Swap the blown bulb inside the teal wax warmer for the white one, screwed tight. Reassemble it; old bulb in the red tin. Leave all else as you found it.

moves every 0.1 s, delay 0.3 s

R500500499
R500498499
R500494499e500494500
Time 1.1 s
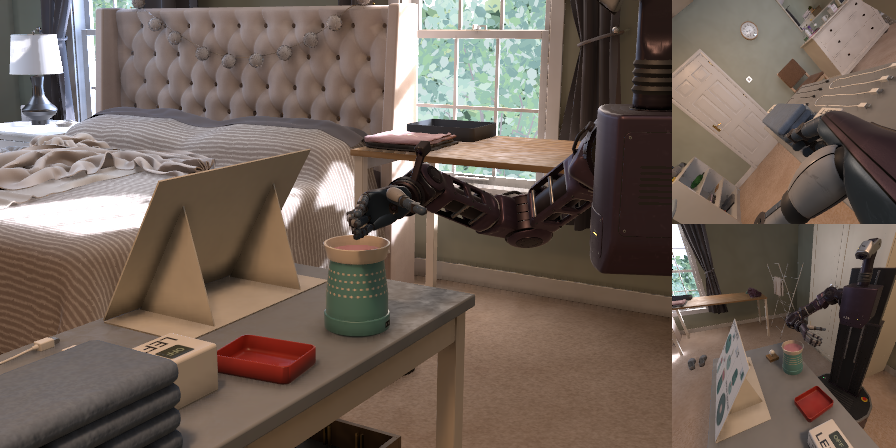C513 R519575586517509402402506483081t513490603i518589604m503590605r489590602l476588586e589596665

R501488499e501488500
R501482498e501482500
R501477498e500478500
R500473499e499475501
R500471499e499474501
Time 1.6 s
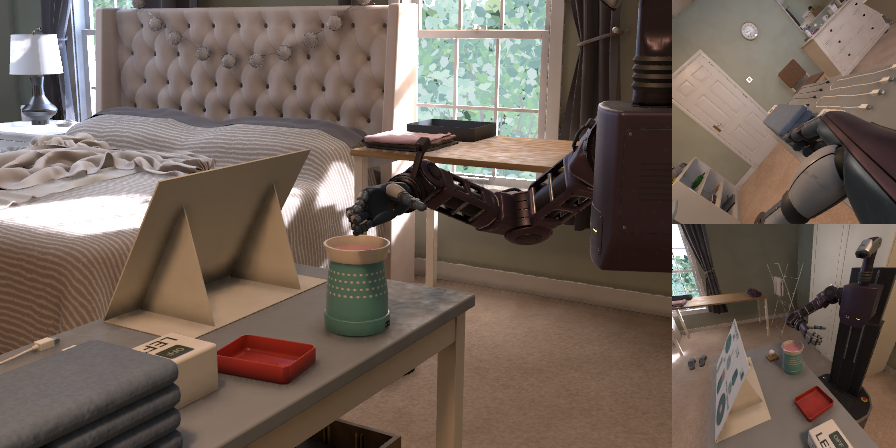C513 R519573586517509402402506483081t513490603i518589604m503590605r489590602l476588586e589594665

R500474499e500475501
R501476499e500476500
R500477499e501477500
R500477499e501477500
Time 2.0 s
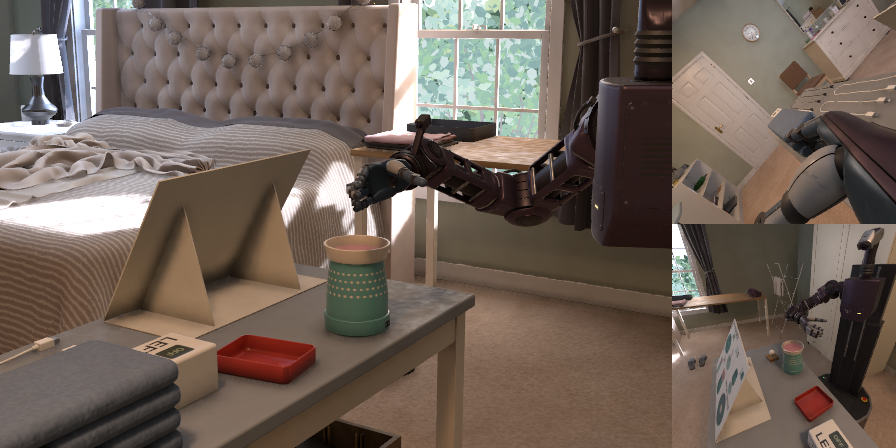C513 R519563586517509402402506483081t513490603i518589604m503590605r489590602l476588586e588584665

R500476498e500476500
R501476498e501477500
R501476499e501476500
R500475499e500476501
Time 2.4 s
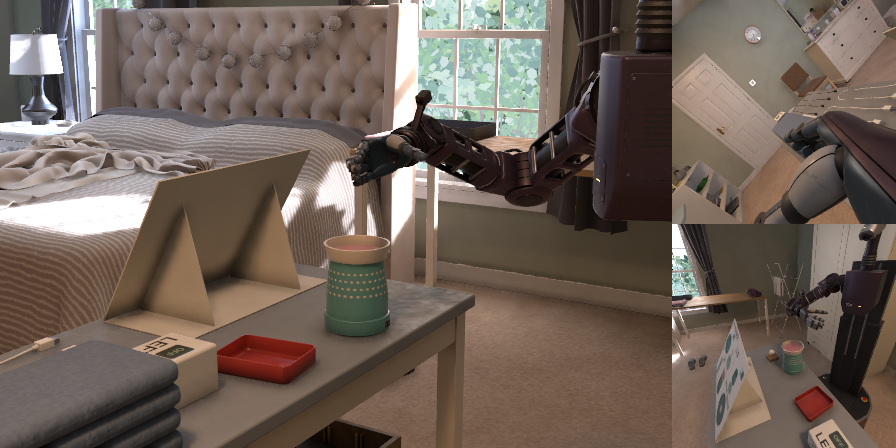C513 R519553586517509402402506483081t513490603i518589604m503590605r489590602l476588586e588575665

R500477499e500477501
R500478499e500479500
R501479499e501479500
R500479498e501479500
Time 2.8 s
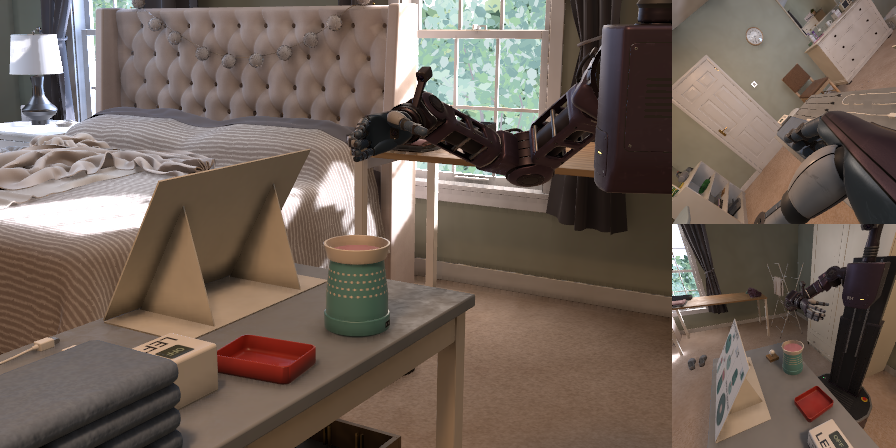C513 R519544586517509402402506483081t513490603i518589604m503590605r489590602l476588586e588565665

R500478498e501478500
R500478498e501477500
R501479499e502478500
R501483499e503480499
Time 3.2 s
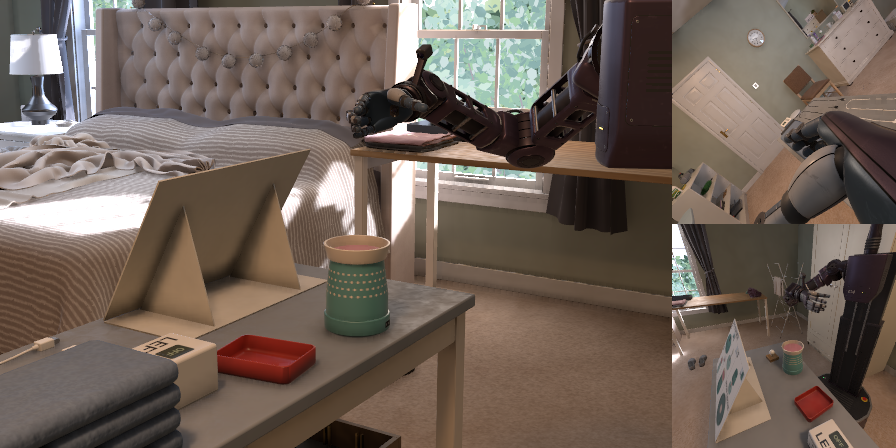C513 R519535586517509402402506483081t513490603i518589604m503590605r489590602l476588586e588557665

R500487499e503485499
hold
hold
hold
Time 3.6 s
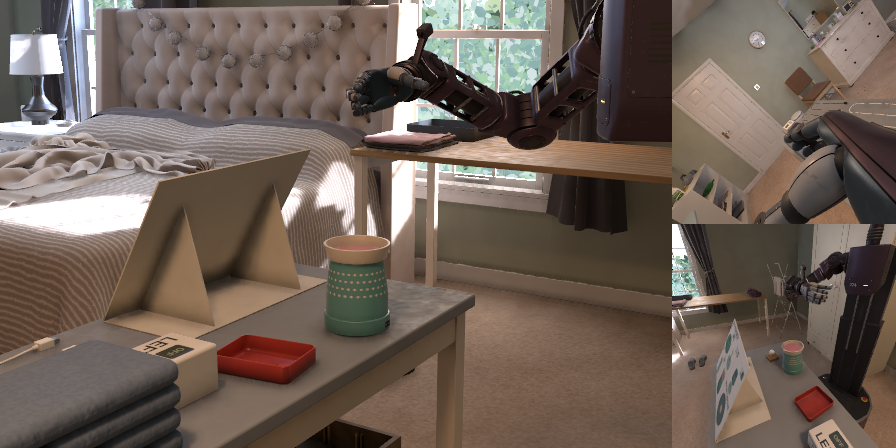C513 R519527586517509402402506483081t513490603i518589604m503590605r489590602l476588586e588548665

hold
hold
hold
B503506496
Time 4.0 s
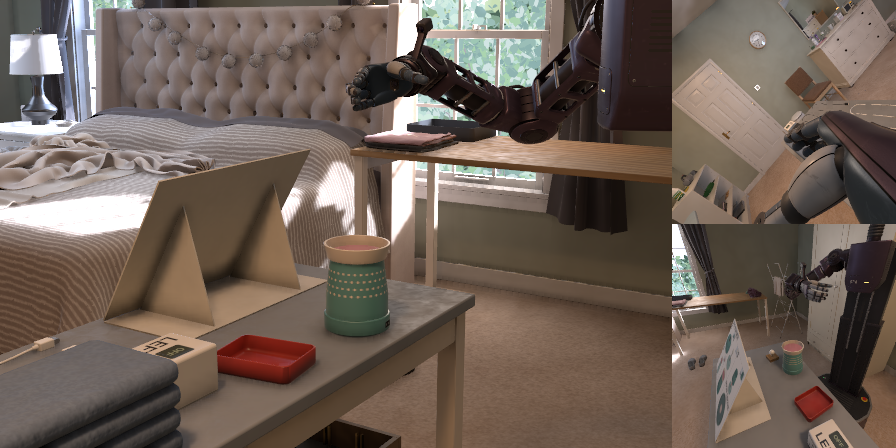C513 R519526586517509402402506483081t513490603i518589604m503590605r489590602l476588586e589546664

B508518488
B515532480
B521543473
R497500494 B524551468
B526554465
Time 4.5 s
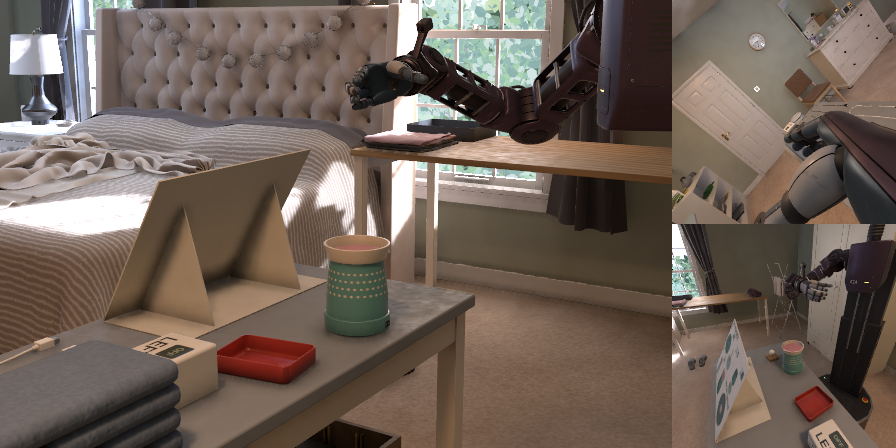C513 R518525586515508402401506485081t513490603i518589604m503590605r489590602l476588586e588546662

B526553466
B523547470
B519539475
B513528482
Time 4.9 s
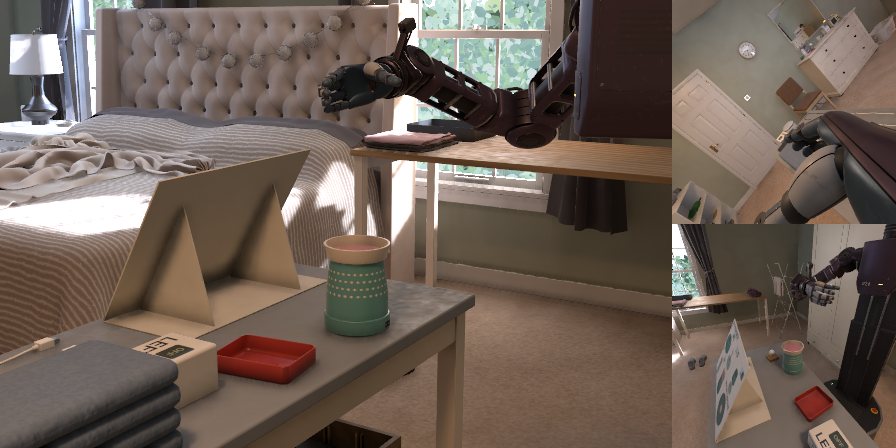C513 R507525575507509401400506494081t513490603i518589604m503590605r489590602l476588586e584546646

B506514491
hold
hold
hold
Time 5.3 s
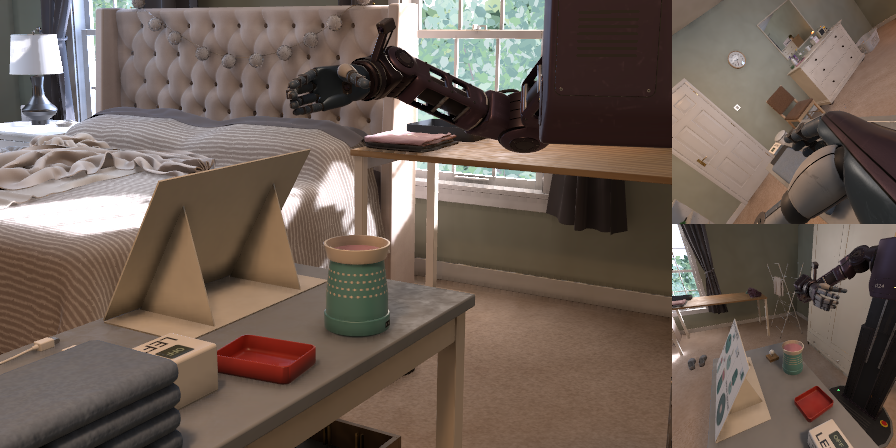C513 R496526569499509400400506501081t513490603i518589604m503590605r489590602l476588586e580546634

hold
hold
R499500498
R501503500502501500500
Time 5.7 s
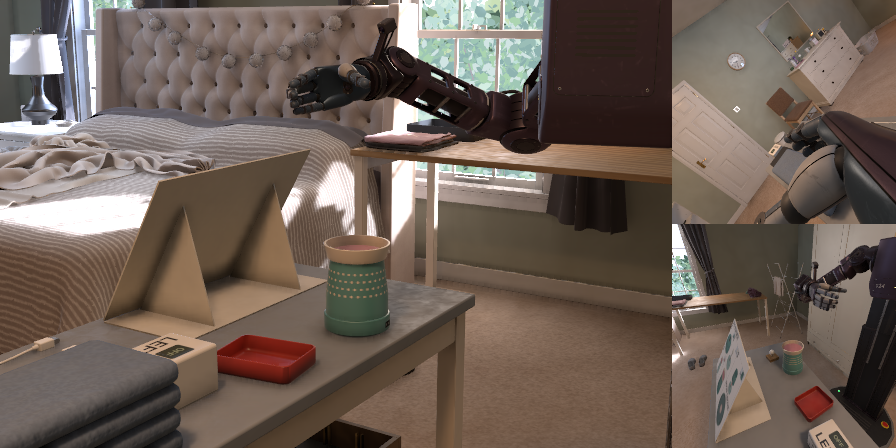C513 R497525570499508400400506502081t513490603i518589604m503590605r489590602l476588586e580546633

R501509501506502500500
R500517502512503500500
R500525506518505501500e508484512
R501532511524507501500e512477516
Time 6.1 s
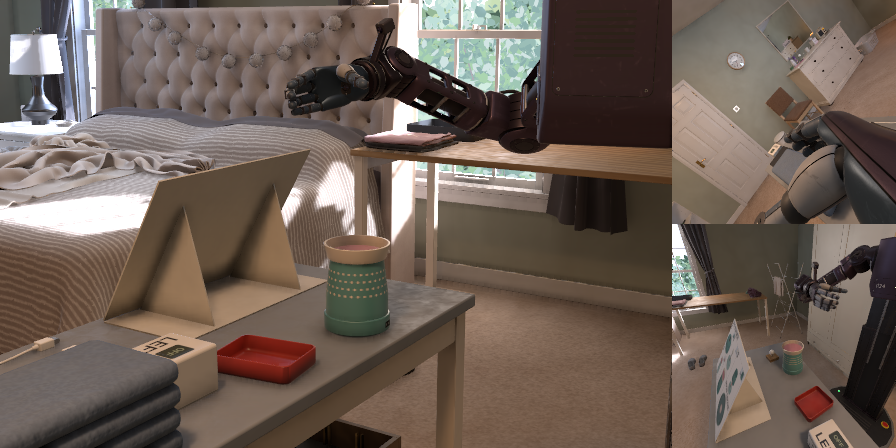C513 R497526569498509400400506502081t513490603i518589604m503590605r489590602l476588586e580546633

R504537518528508502500e516473517
R507538525531507504500e519470517
R510538532533507505500e521467516
R514536538535506506500e524464515
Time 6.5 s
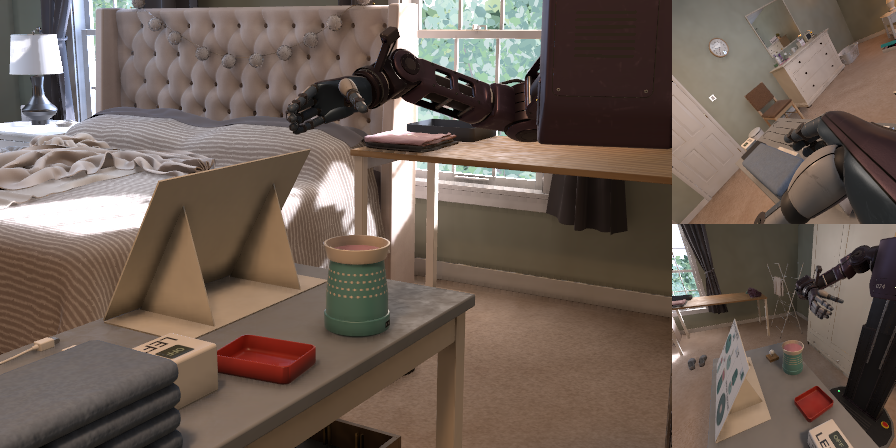C513 R496536572492531405401504510081t513490603i518589604m503590605r489590602l476588586e583541637

R518531542535505507500e528463513
R523526544535504507500e530462510
R527519543534502508500e532464506
R529513539531500507500e531465503
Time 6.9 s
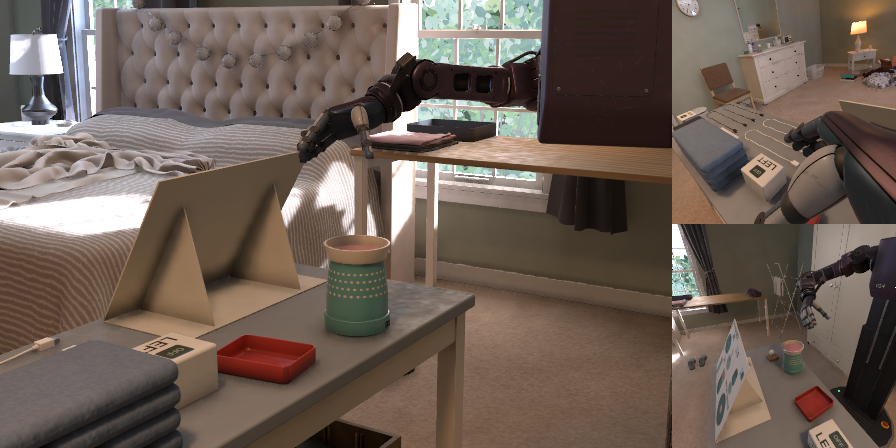C513 R500552585481567428402492519081t513490603i518589604m503590605r489590602l476588586e591528643

R530510534527498506500e532468500
R530506530524497505500
R530504524521497504500
R526502517517497503500
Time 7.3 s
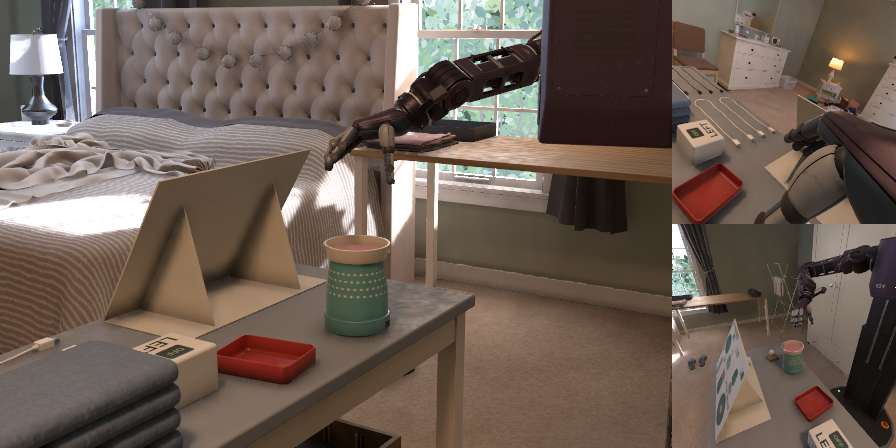C513 R510561603471589466404475515081t513490603i518589604m503590605r489590602l476588586e603514646

R521501512513497502500
R516500508509497501500
R510500505505498501500e512495496
R504500501502499500500
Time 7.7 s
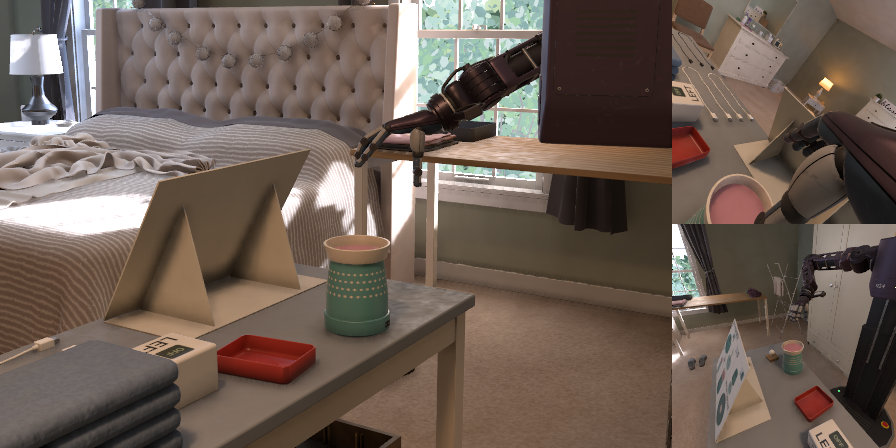C513 R522563615467594491406467503081t513490603i518589604m503590605r489590602l476588586e614503644

R501500500501500500500
hold
R499500499
hold
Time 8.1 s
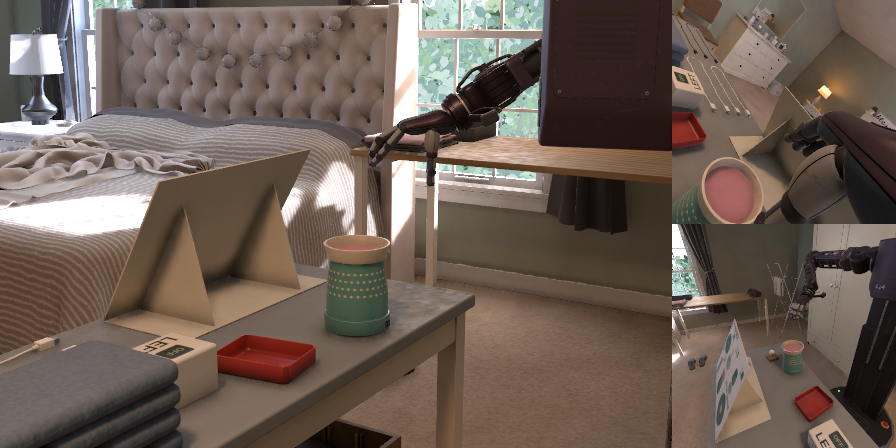C513 R527563617465594498406465497081t513490603i518589604m503590605r489590602l476588586e618500643

hold
Rr500497501
Ri501500500m501500500r500480500l501490505
Ri502500500r501451484l504464503
Rm502500500r502449462l506447484
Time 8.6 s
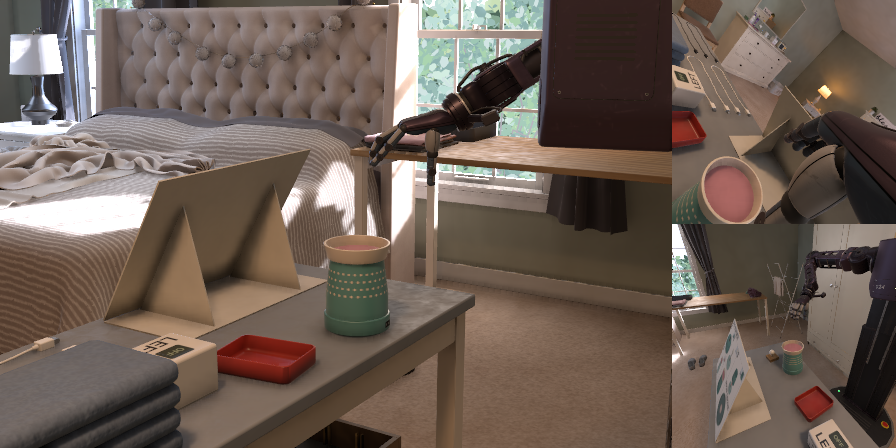C513 R527563617466594499406466497081t513490603i518589604m503590605r489590602l476588586e618500643

Rr502467457l505457462
Rl502481464
Rl500499480
Rl500501493
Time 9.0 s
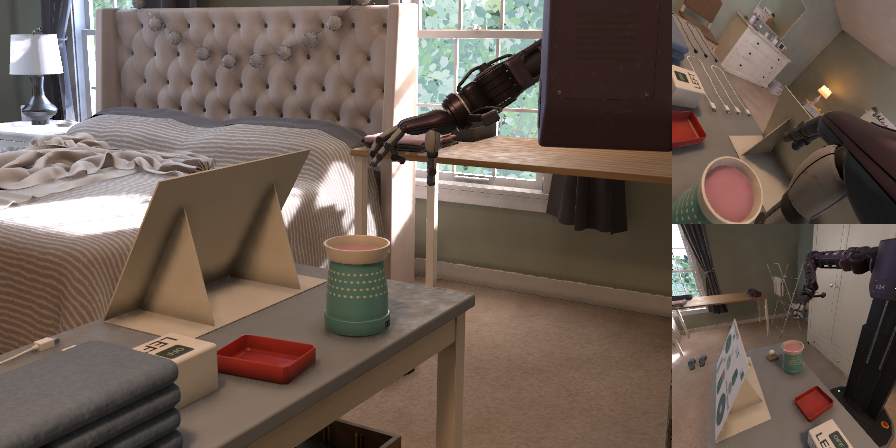C513 R527563617466594499406466497081t513490603i520589604m505590605r491537577l481541582e618500643

R499502499500500501500t500508501i500490501m500492500r500501497l500500496
R498510500500501504500t500512501i500485501m500488500
R498519500500501508500t500514501i500487501m500488500
R497526500500501511500t500512500i500489500m500488500r500500499
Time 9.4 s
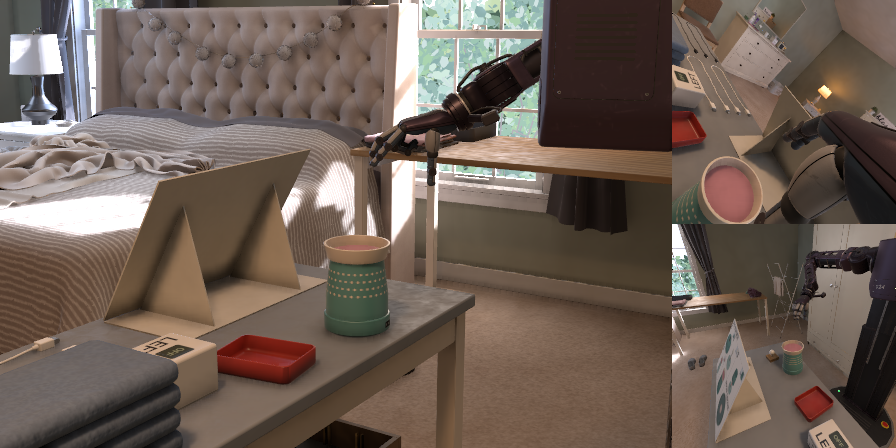C513 R527563617466594499406466497081t513490603i520589604m505589605r492533558l482533552e618500643

R497531500500501513500t500512500i500489500m500488500
R496534499500501514500t500513500i500490500m500488500
R496535499499500515500t500512500i500489500m500488500e476527503
R497530498499500513500t500511500i500494500m500488500e477526501
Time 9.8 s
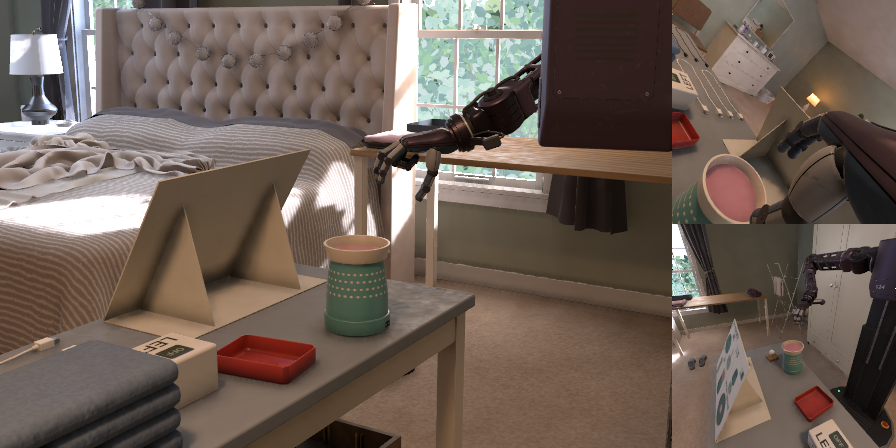C513 R526571618455589500411455498055t513506605i520571606m505574605r492534556l482533550e616504644

R498523498500500510500t500505500i500494500m500495500
R499514498500500506500t500503500i500496500m500495500
Ri500497499m500498499
Rt501510497i500494498m500493498r500500498l501500499
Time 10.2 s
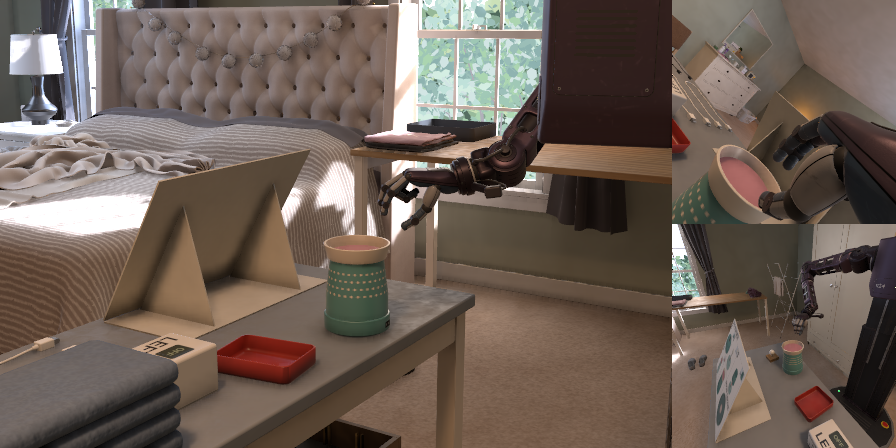C513 R524584618439579499421439499028t513519605i520560606m505559605r492534556l482533550e608514645

Rt500502500i500498500m500499500r500500499l501500500
Rt500509498i500496499m500496499r500500499l500500499
Rt499497501i500502501m500503501
Rr500500501l500500501
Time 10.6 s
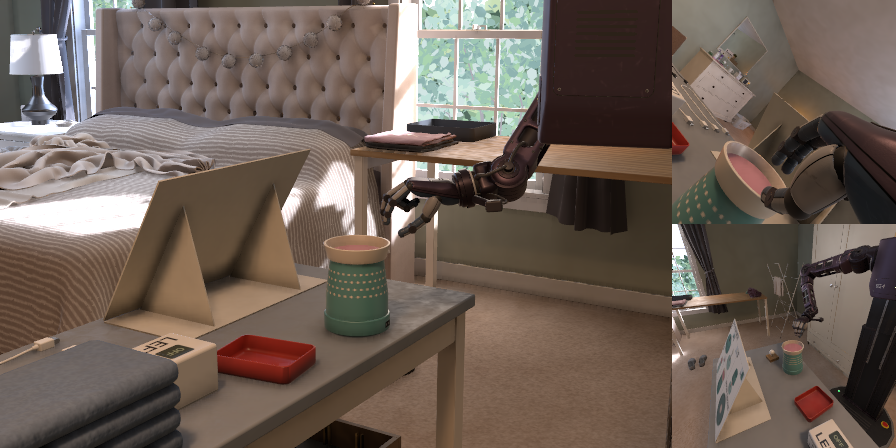C513 R524586618436577499423436499017t513525604i520554604m505554604r492534555l482533549e606518645

R499499498m500503501
hold
hold
hold
R498507499
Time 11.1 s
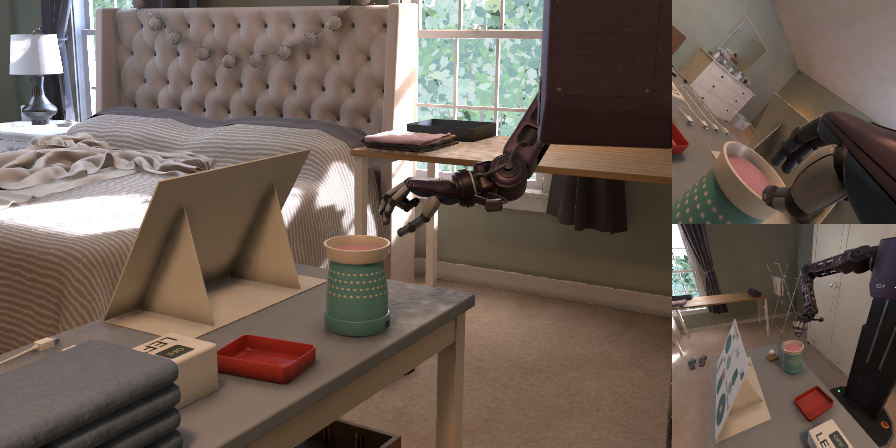C513 R524586618436577499423436499020t512524604i520555605m505556605r492534556l482533550e606518645

R496513499
R495518499
R495519500t500501500i500499500
R496517500500501500500t501507498i500496499m500496499r500500499l500500499
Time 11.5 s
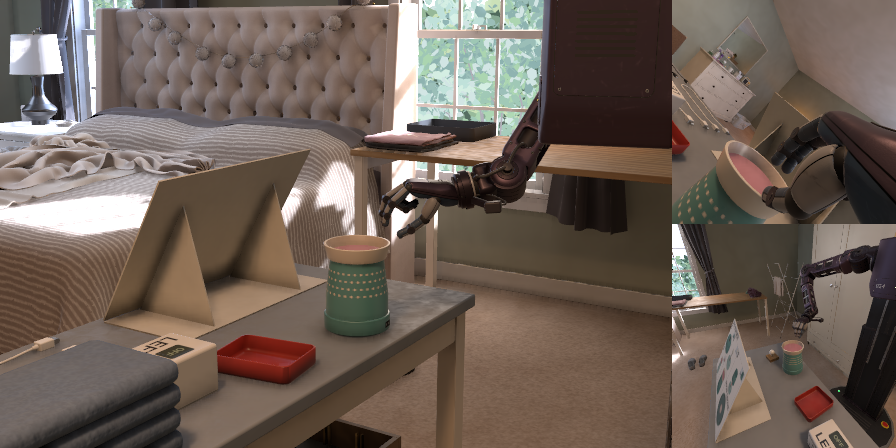C513 R523588618436577499423436499020t512523604i520555605m505556605r492534556l482533550e605518645

R497514499t500501500i500499500m500499500r500500499l500501500
R498508499t501509498i500496499m500496499l500500499
Rt502515495i499492498m499493497r500500497l501500498
Rt500501500i500498500m500498500r500500501l501500500
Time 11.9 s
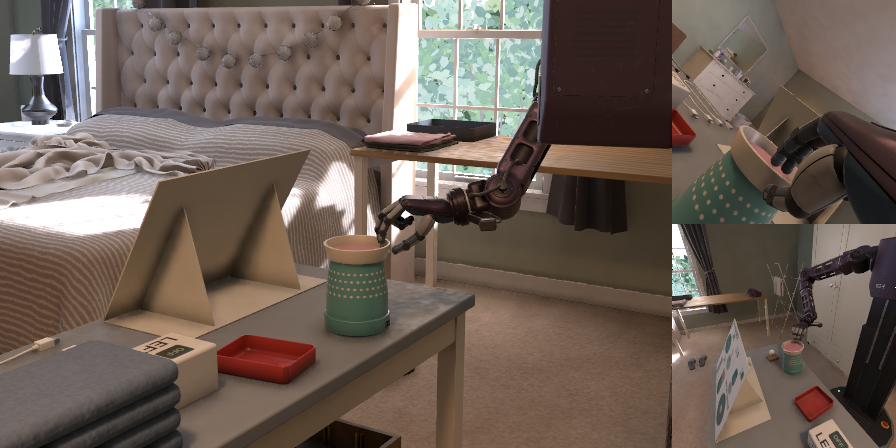C513 R522595618436577499423436500015t513526604i520553605m505555605r492534555l482533550e601524644

Rt499498502i500498501m500497501l500500501
Rt499496501i500501500m500501501r500500502
Rt501512495i499493497m500493497r500500498l500500499
Rt503525488i498487495m499488494l501500498
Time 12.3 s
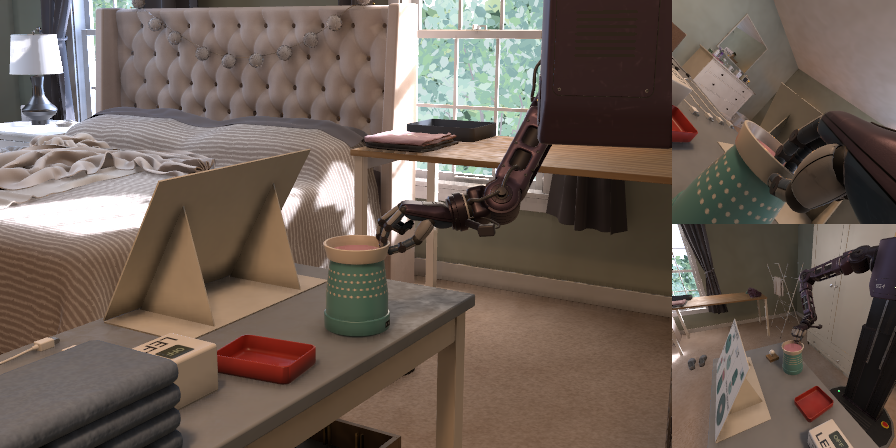C513 R521596618436577500423436500005t513533602i519550605m505551604r492534554l483533549e600525644

Rt500497502i501503501m500497501r500500501l500500501
Rt501502500i500499500m500499500r500500501l500500501
Rt502513494i499493497m500493496r500501499l500501499
Rt504524487i498487494m499488493r500500497l501500498
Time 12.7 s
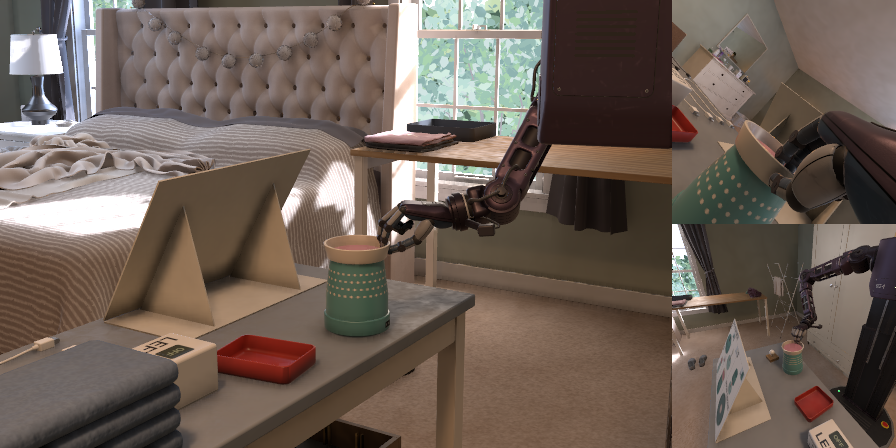C513 R521596618436577500423436500000t513536602i519547604m505548604r492534554l482533548e600525644

Rl501500498
Rt503523488i498487494m500487493r500500498l501500498
Rt503522488r500500498
Rr500500498l500500498
Rr500500498l500500498
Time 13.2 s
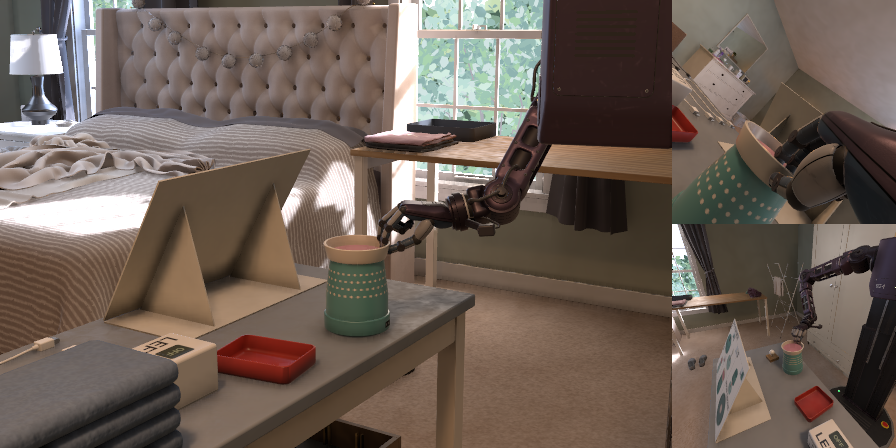C513 R521596618436577500423436500000t513536602i520547604m503548604r492534553l483533548e600525644

hold
R500494499500500501500t502522488r500500498l500500498
R501485500500500503500
R508480508500504504500t502518491i496490496m496490495r500501498l500501499
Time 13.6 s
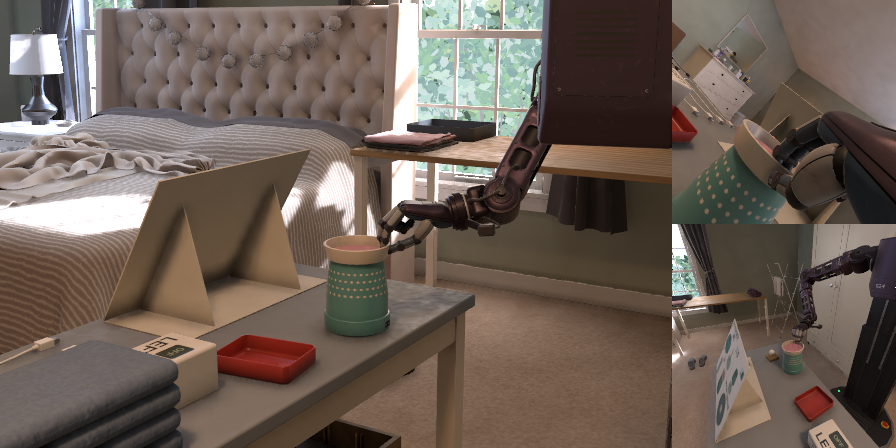C513 R521596618436577500423436500000t514536602i522547604m508547604r492534550l482533545e600525644

R520485521500510503500m496489494
R531493533501515501500t502519490i496488495m497487492
R536497539501518501500t504520490i497487494m500486492r499501499l500501499
R536500540500519501500t504521488i497485493m500486491
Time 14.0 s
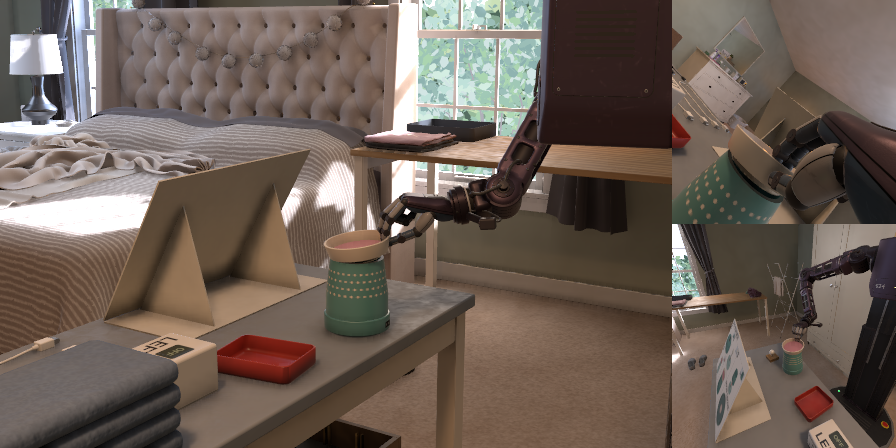C513 R522592619434575501425434501000t514537602i521547604m507548605r492534548l482533544e602523644

R537503540500520500500t504521489
R536509539500519500500m496486492r500501500
R534517537501518500500
R527529531501515500500
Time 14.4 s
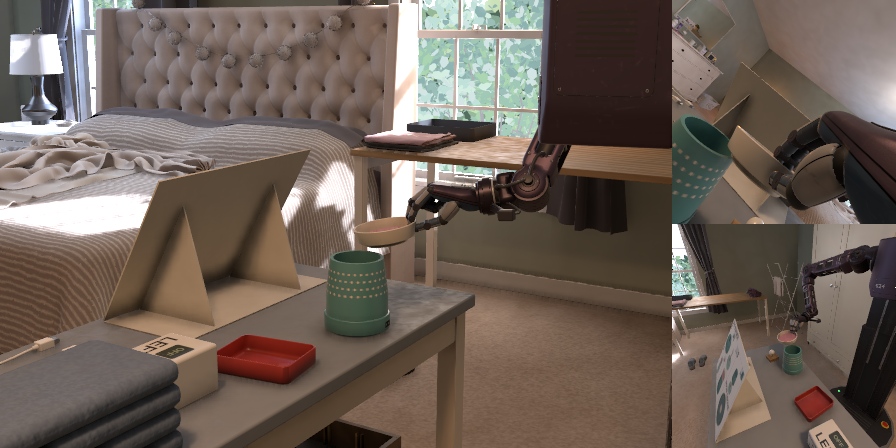C513 R536590634435575516428433518000t514537602i521547604m509548605r491535547l482535543e610517644

R518542520501510500500
R508549510500506500500
R502550502e489547486
R500543499e498542483
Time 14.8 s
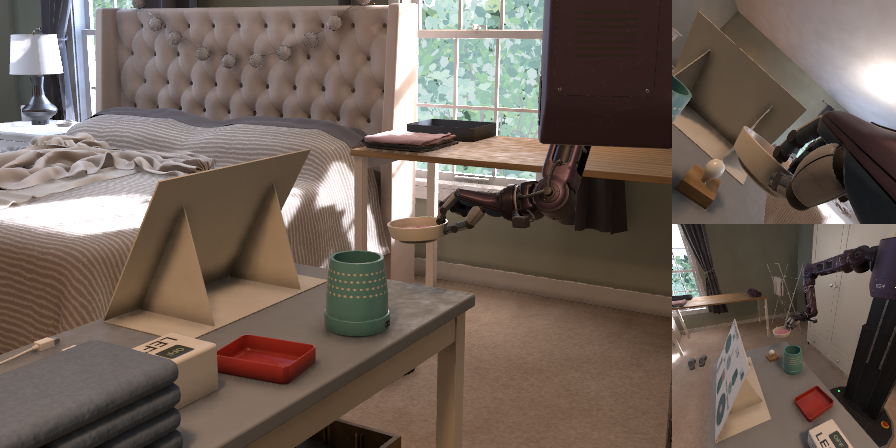C513 R550596649441575530433434534000t514535602i521547604m501546604r492536547l482535543e611518644

R501533498e502533484
R501520499e501520489
hold
hold
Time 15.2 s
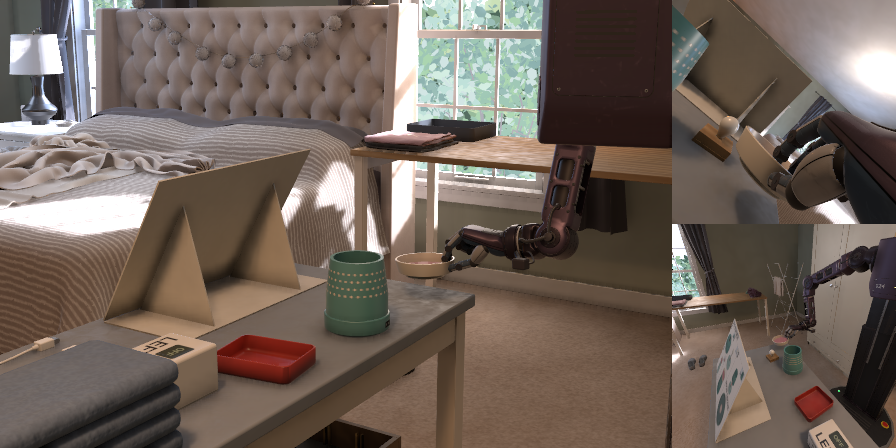C513 R552615652442575533435433537000t514535602i521547604m501546604r492536547l482535543e607535639

R500499499
Rt502523488i495485493m503487492
R500500499
R500504499
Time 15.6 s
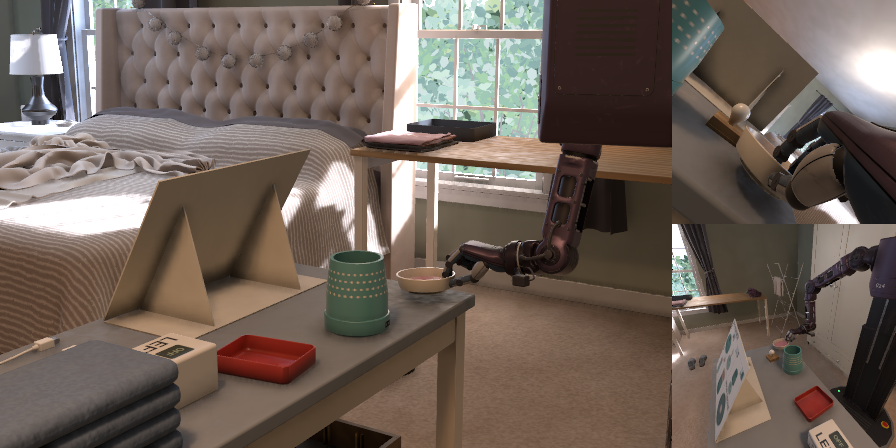C513 R552621652443575533435434538000t514535602i521547604m501546604r492536547l482535543e607539636

R499508499500500499500t501522488i503486494m499490494
R499510499499500498500e502507496
R499510499499500497500t500517491i501489495m499493496e503506496
Rt499506497i496496498m500497498
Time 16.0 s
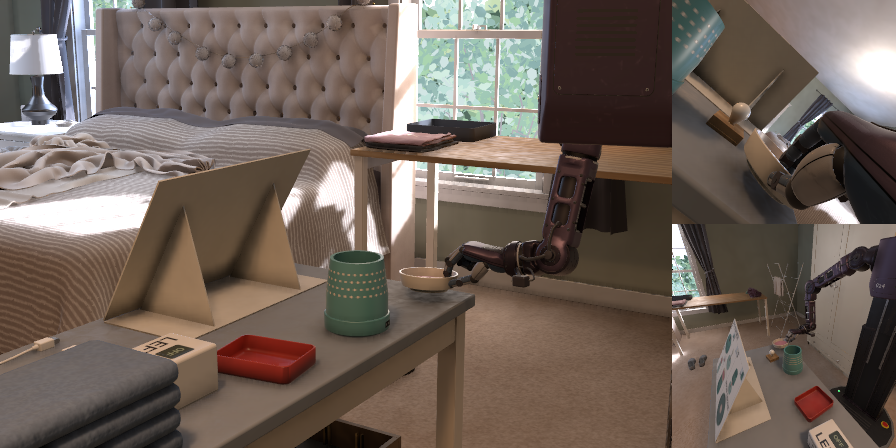C513 R552621652443575533435434538000t515536602i514547604m506545604r492536547l482535543e607540636

R500502499t500499500i494501500m500500499
Rt500497500i497503500m500502499
Rt501496500i498504500m500503499
Ri499502500m500502500
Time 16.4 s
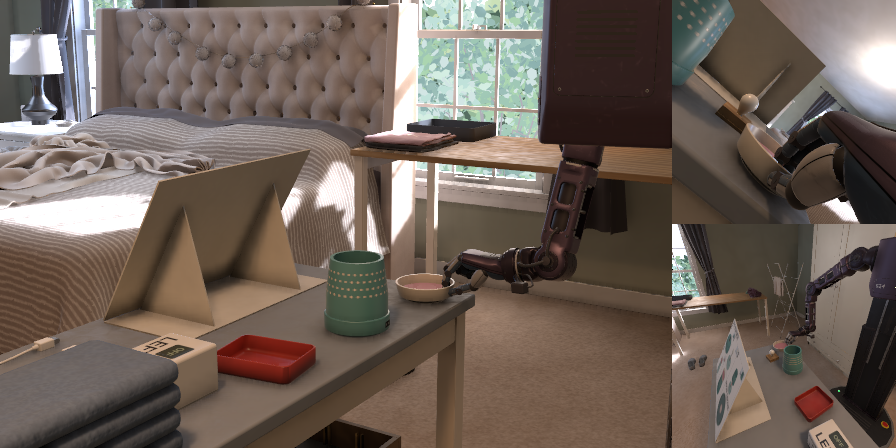C513 R552625652445577532433436538000t514536602i518547605m506547604r492536547l482535543e608542635

Rt500497500i499500500m500502500
Rt499496501i501501500m500503501r500499504l500499501
Rt498496502i503502501r500499503l500498504
Rt498496502i503503501m500503501r500498506l500499503
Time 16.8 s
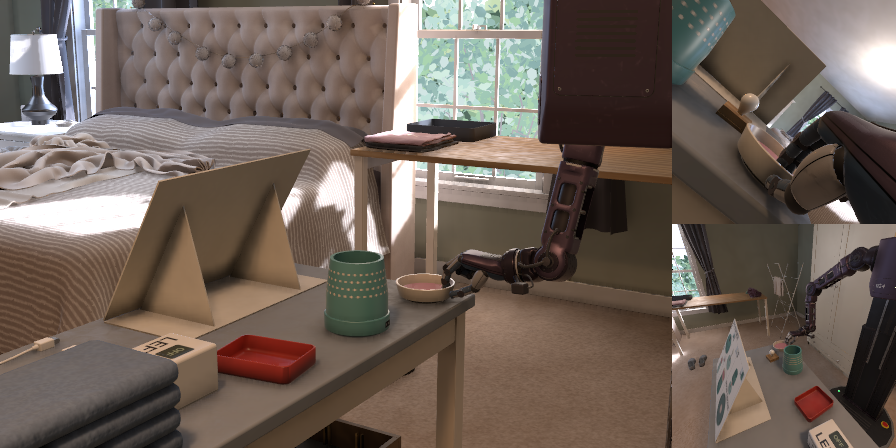C513 R552625652445577532433436538006t515532602i515550605m505550604r492536547l482535543e607543634

Rt499497501i503502500r500499504l501499505
Ri502501500r500499504
Rl500500503
Ri501501500
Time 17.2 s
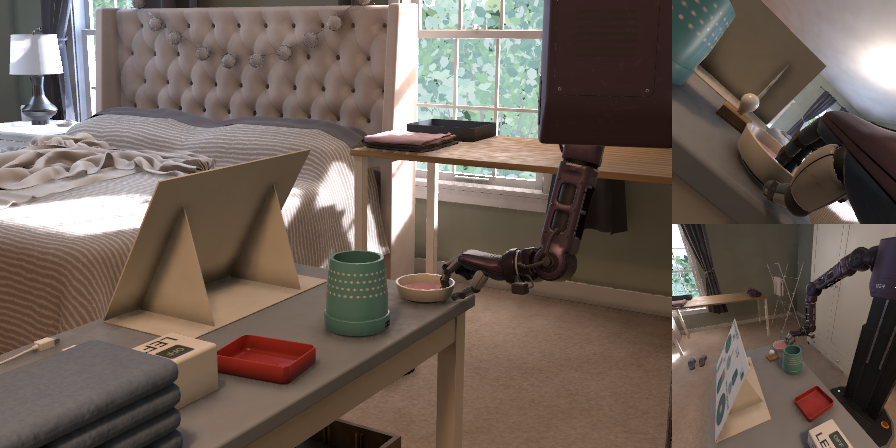C513 R552625652445577532433436538013t513527604i518552605m505553604r492535551l482533545e607543634

R501495498t500495500i500505500m500505500r500500501l500500501
R503486497i500505500
R502478494500499499500
R498473490499497498500t500498500
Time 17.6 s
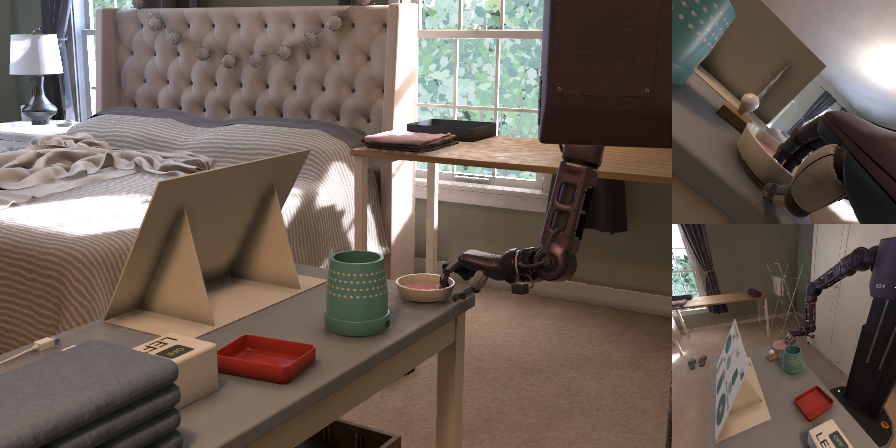C513 R552625652445577532433436538015t513526604i520553605m505553605r492534555l482533549e607543634

R489473484499493496500
R479475478498489493500
R471476473498487491500
R467475471498485490500
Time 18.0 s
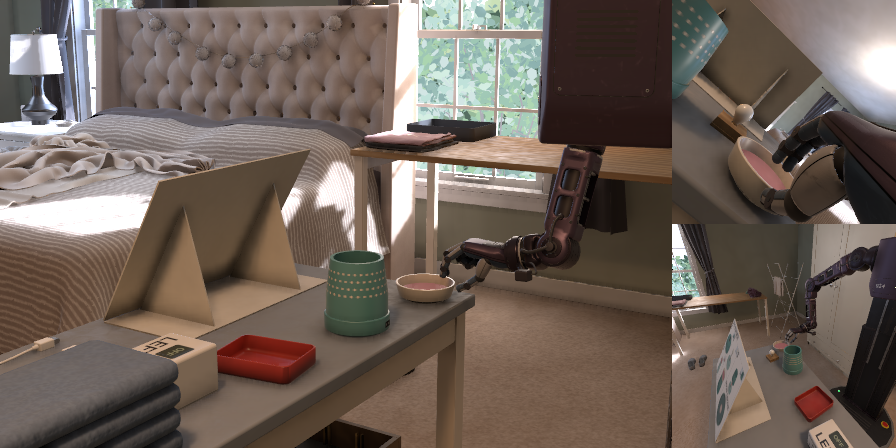C513 R553618649446578531432437538025t513521604i520558605m505558605r492534555l482533550e610536638

R467475470497484490500
R467475470497484490500
R467475470497485490500
R466475469498485490500
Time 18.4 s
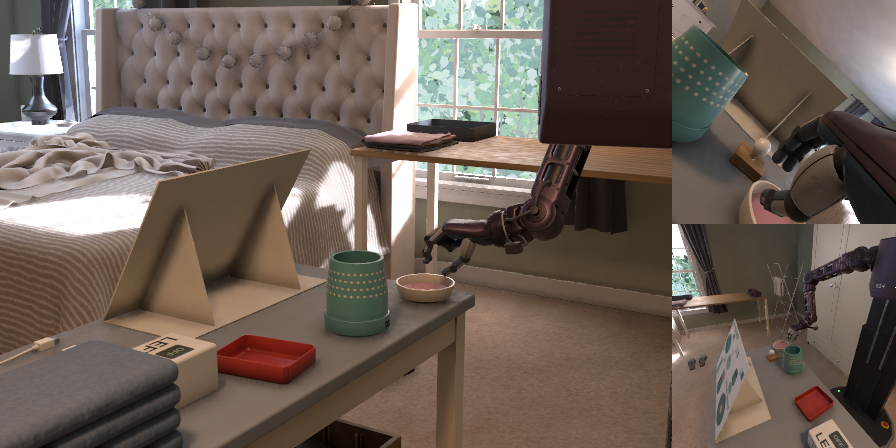C513 R543609640451584521420446527025t513520604i520558605m505558605r492534555l482533550e610526642

R468476471498485491500
R470478472497486491500
R476482476498489493500
R482486482498491495500
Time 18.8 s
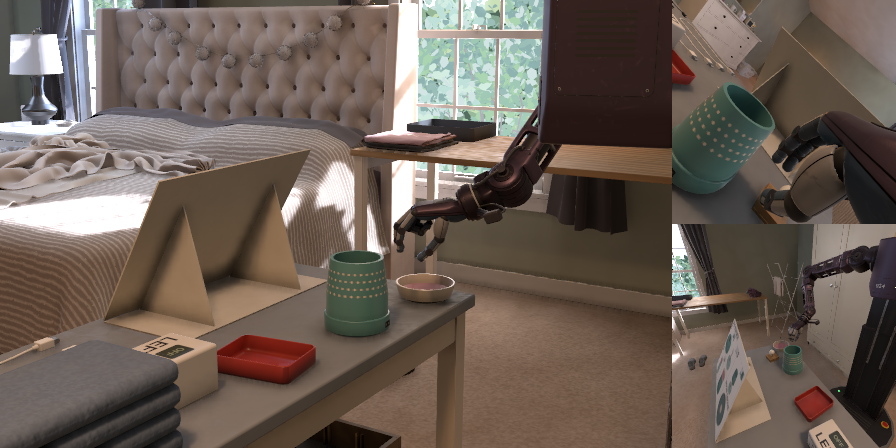C513 R530599628460591509409459512025t513520604i520558605m505558605r492534555l482533550e609520644

R489491489499494497500
hold
hold
hold
